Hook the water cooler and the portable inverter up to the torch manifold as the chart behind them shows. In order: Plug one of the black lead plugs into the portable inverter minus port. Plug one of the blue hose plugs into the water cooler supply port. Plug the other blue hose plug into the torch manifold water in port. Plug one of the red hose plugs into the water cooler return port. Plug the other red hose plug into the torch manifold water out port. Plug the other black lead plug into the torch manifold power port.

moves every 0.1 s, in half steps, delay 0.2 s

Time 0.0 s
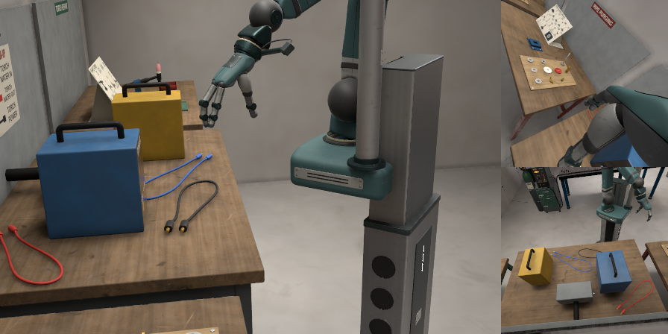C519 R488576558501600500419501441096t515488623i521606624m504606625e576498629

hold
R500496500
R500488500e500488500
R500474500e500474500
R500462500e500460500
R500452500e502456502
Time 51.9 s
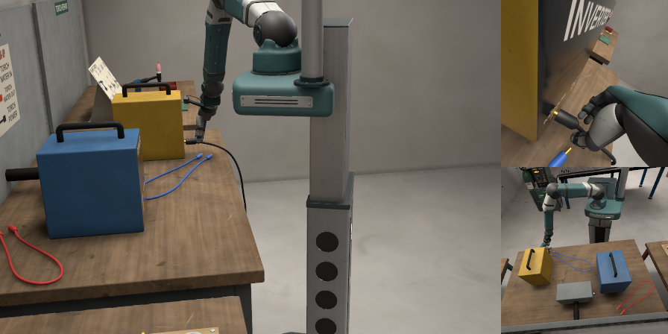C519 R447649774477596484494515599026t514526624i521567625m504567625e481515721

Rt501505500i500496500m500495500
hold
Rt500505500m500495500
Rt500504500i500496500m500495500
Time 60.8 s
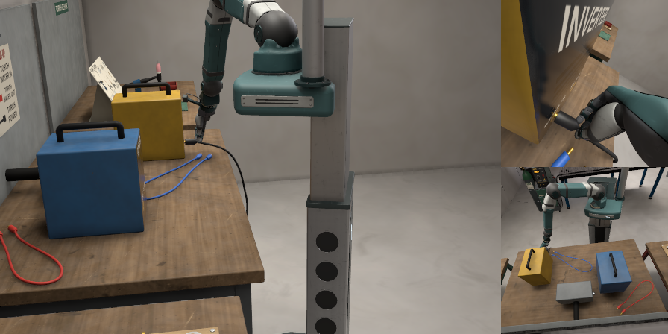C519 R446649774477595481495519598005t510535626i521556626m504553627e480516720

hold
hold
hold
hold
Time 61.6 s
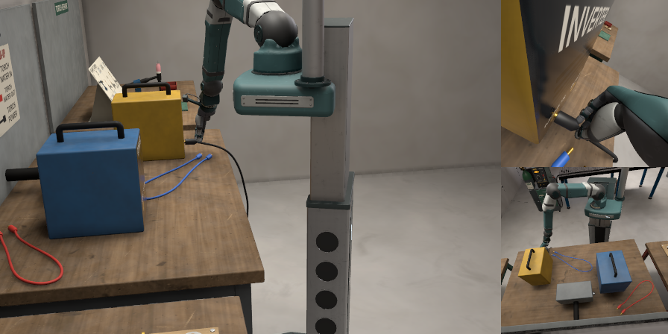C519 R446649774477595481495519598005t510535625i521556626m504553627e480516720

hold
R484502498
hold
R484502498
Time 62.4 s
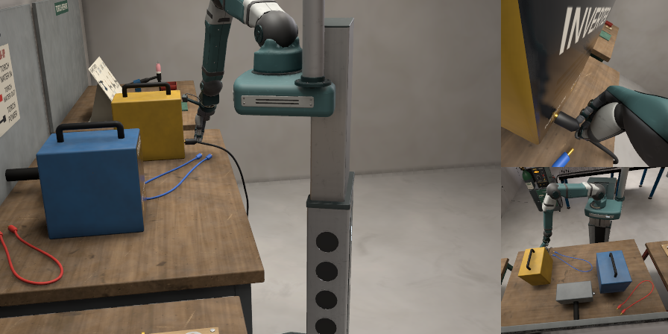C519 R446649774477595480495519598005t509535625i521557626m504553627e480516720

hold
hold
hold
hold
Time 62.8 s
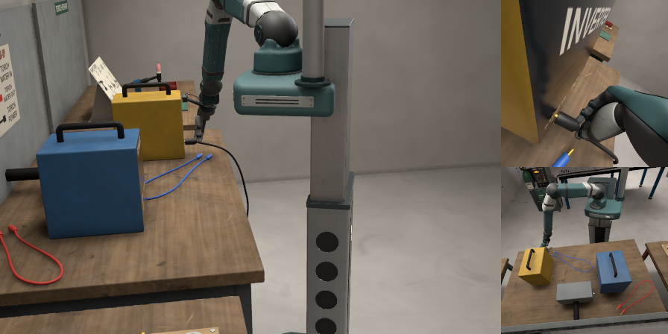C519 R446649774477595480495519598005t509535625i521557626m504553627e480516720

hold
hold
hold
hold
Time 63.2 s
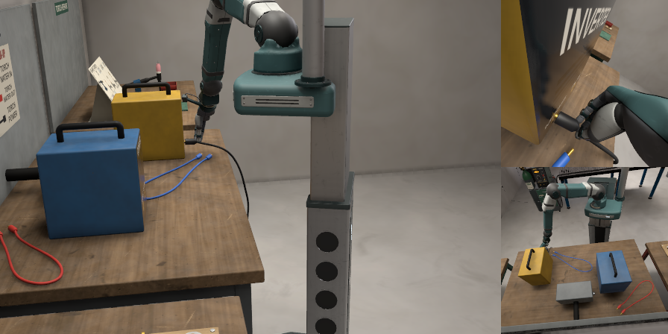C519 R445649774477595480495519598005t509536625i521557626m504553627e480516720

hold
hold
Rt507513497
hold
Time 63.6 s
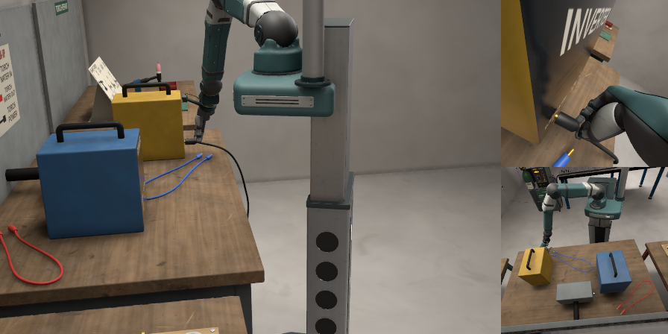C519 R445649774477595480495519598004t509536625i521557626m504553627e480516720

hold
hold
hold
hold
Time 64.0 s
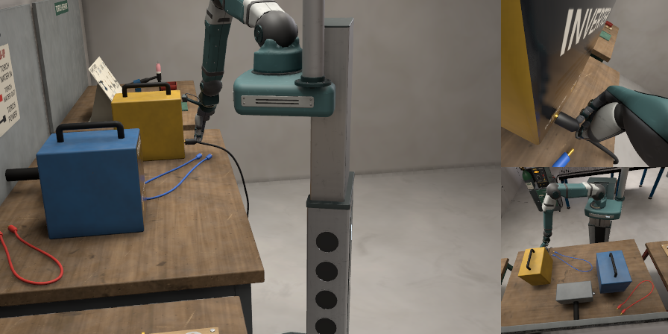C519 R445649774477595480495519598004t509536625i521557626m504553627e480516720

hold
R485500496
R483498495
Ri500494498
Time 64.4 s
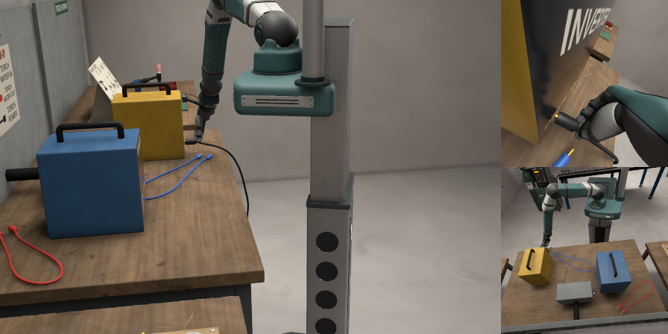C519 R445649774477595480495519598004t509536625i521557626m504553627e480516720

R481498495502498500500
hold
hold
R485502496500498500500
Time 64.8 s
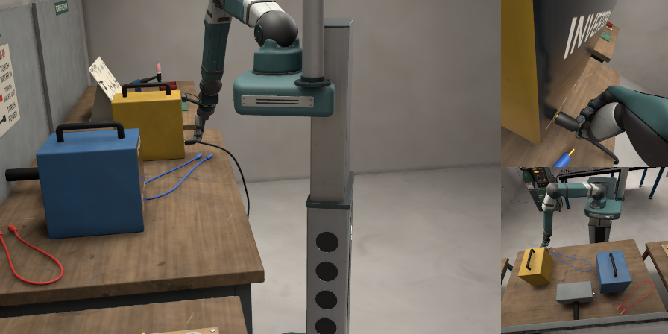C519 R445648774477595481494519598004t509536625i521557626m504553627e479515720

hold
hold
hold
R494500499
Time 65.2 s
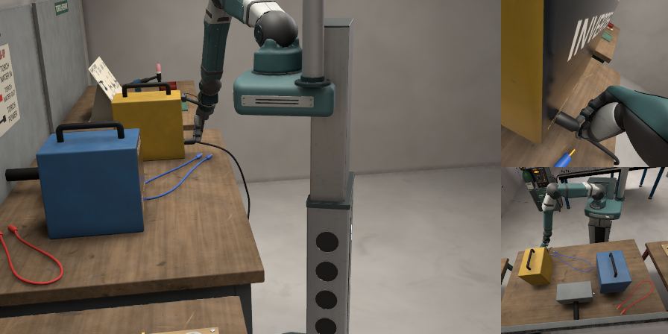C519 R445648774477595480494519598004t509536625i521557626m504553627e479515720

R500500500500500500500
R500500500t507506498i500499499m500500498
R500500500500500500500t506494499i500508500m500511499
R498500500t505487499i500513500m500517499
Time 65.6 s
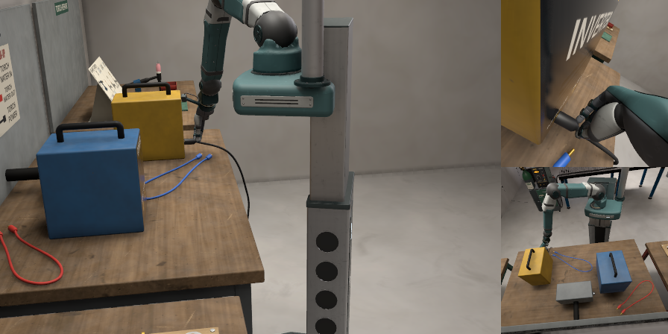C519 R445648774478595480494519598004t510537625i521557626m504553626e480515720

Rt503485500i500513500
Rm500509500
Rt500496500i500503500
hold
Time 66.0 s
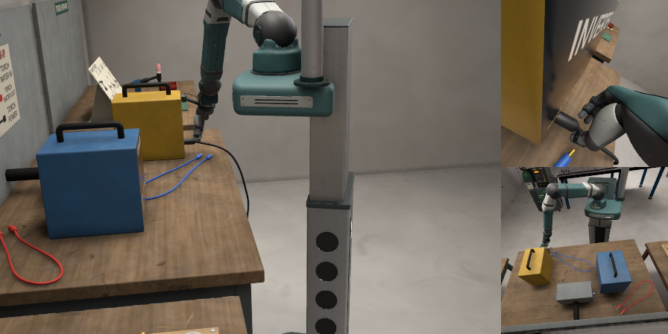C519 R445648774478595480494519598034t515522625i521572625m504571626e479515720

hold
hold
R500498502
R503486504
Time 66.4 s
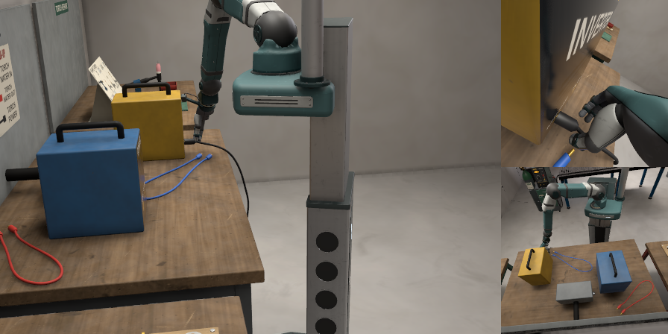C519 R445648774478595480494519598035t515522624i521572626m504571626e480515720

R505472505500502500500
R507456507
R509446507500502500500
R509444509500502500500
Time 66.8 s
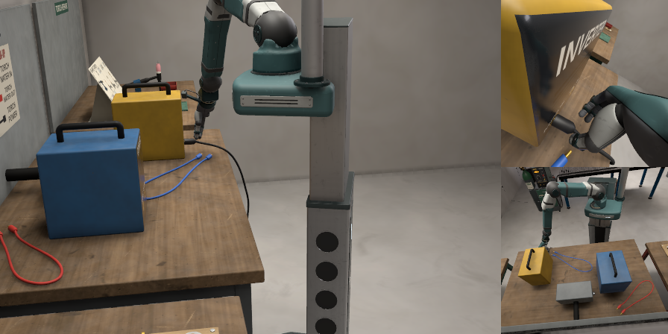C519 R446642776477595481495519598035t515522624i521572626m504571626e481511719

R509454507500502500500
R505474505
R500490502
hold
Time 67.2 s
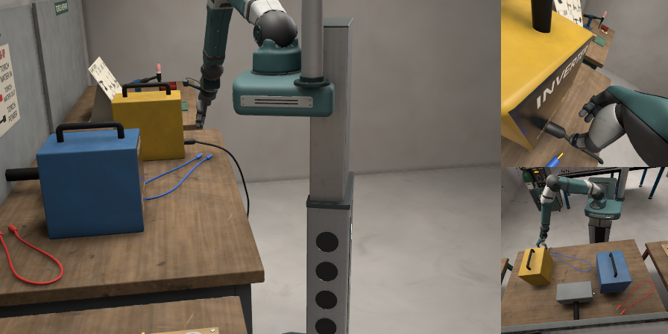C519 R448634777477596481496518598035t515522624i521572626m504571626e483504717

R500500500
hold
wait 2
R500484488500496498500t500504500i500497500m500497500
R502468471499490494500t500506500i500494500m500494500
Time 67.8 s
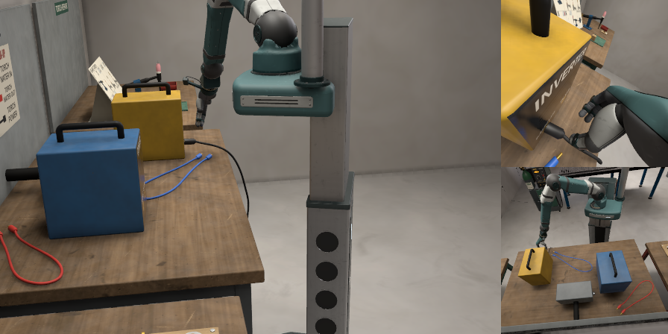C519 R448634777477596481496519598035t515522624i521572626m504571626e483504717

R505462439498478488500t500506500
R506470410497466482500t500505500i500494500m500494500
R507480388497456478500t500505500i500494500m500494500
R507488375497450478500t500504500i500494500m500494500
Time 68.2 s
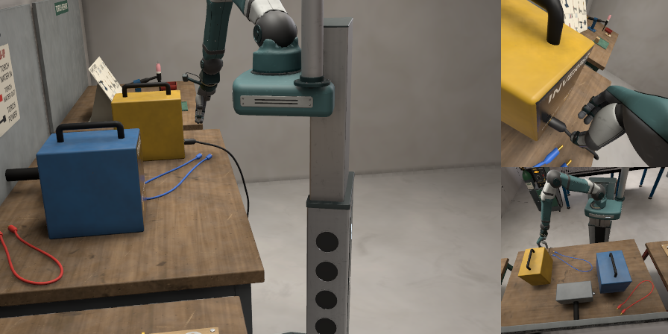C519 R449628765487597478483520597022t515528624i521565626m504565626e483495711

R506494370497446478500t500505500i500494500m500494500
R506498366495442479500t500505500i500494500m500494500
R505500364495440479500t500505500
R503502364495438479500t500503499i500497499m500498499
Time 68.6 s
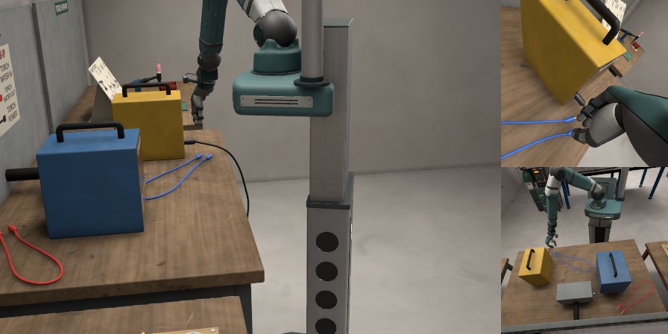C519 R451626743508597476457525586010t515533625i521559626m504558626e480486703

R503506364495436481500t501509497i499493497m500497498
R503508362495434481500t500501500i500499500m500500499
R501506362495432483500i500502501m500501501
R499506365495430483500
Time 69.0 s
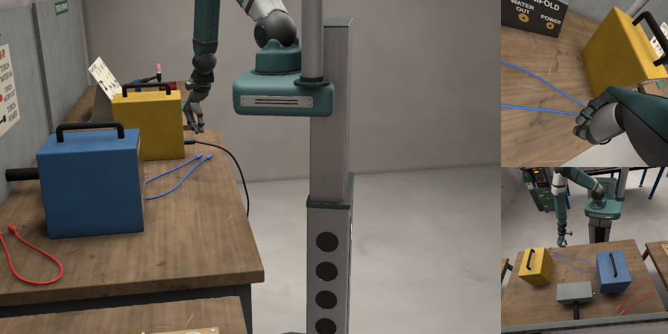C519 R454627712534593484425537555000t516540623i521553624m504554624e474481693

R500506366496430484500
R498506369498428486500
R499506373498428486500
R497506375498428486500
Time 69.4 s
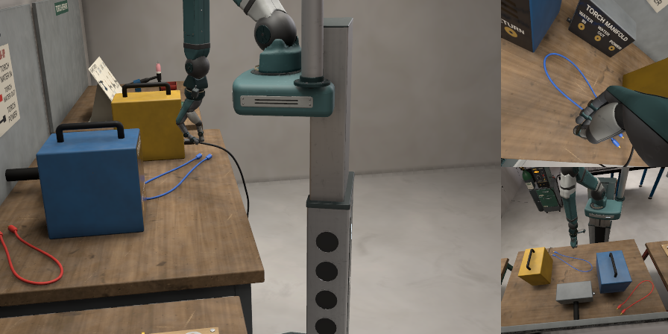C519 R455627690547589500413546518003t515538624i521555625m504556626e465480680

R498506379498428488500
R496504379500428490500
R496504379501428492500
R493506378501428494500
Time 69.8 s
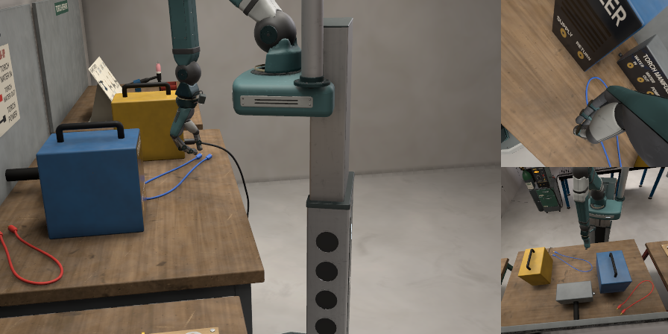C519 R455628667548585524420553473003t515538624i521555625m504556626e456480661

R489506374501428494500
R486506369501430496500
R481508365500434500500
R475508366500442502500
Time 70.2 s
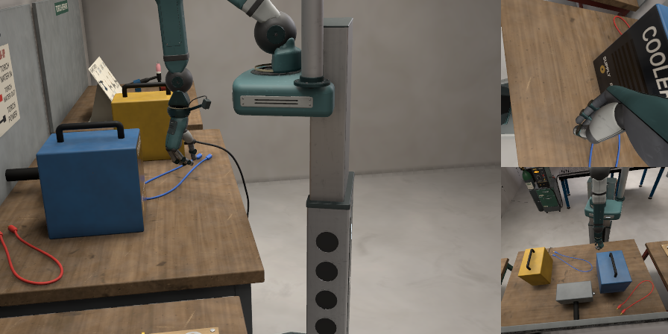C519 R452629644533582546446557438003t515538624i521555625m504556626e454482637

R468508369499456506500
R458508373495468509500
R449508376492482511500
R441508380490494514500
